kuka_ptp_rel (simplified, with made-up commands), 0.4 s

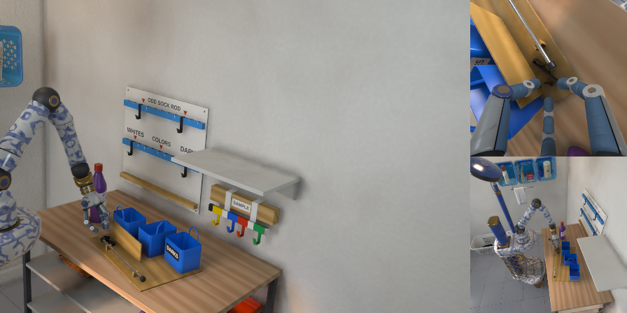R joints -12 36 -9 126 -60 29 -38, 439 -99 864, 8 -50 -86, -14 85 -50, 33, tips 0 -24 147, 21 12 147, -21 12 147. Torso joints 568. Base. Camera -629 -1523 1759, 77 57 -30, 62 -78 11

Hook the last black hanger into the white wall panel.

PTP_REL {A1 0.02, A2 0.75, A3 -0.29, A4 -0.34, A5 -0.40, A6 -0.46, A7 0.36}
GRIP(33.2)
